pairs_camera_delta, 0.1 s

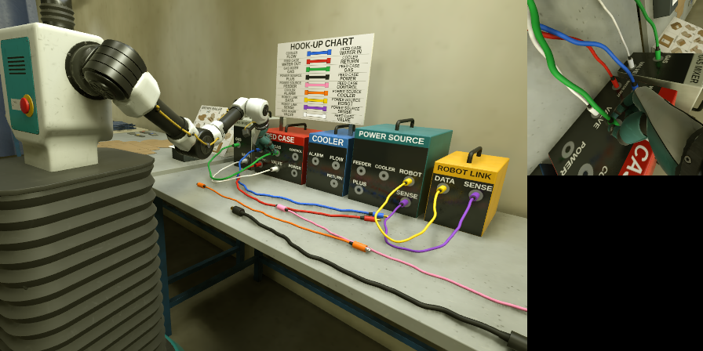R 37 -98 1276, 65 66 36, -58 12 81, 2, tips 12 35 124, 16 59 125, 7 45 62, -10 43 55, -22 42 50. Base. Camera 377, 3 -96 -28

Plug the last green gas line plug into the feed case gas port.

position x=-2 y=-1 z=-1 rotation rx=-0.1 ry=+0.0 rz=+0.1 grip=-2 thumb thumb_x=+8 thumb_y=+33 thumb_z=-17 index index_x=+7 index_y=-33 index_z=-17 middle middle_x=+0 middle_y=+0 middle_z=+1 ring ring_x=+0 ring_y=+0 ring_z=+0 little little_x=+0 little_y=+0 little_z=+0 | base forward=+0 left=+0 turn_left=+0.0
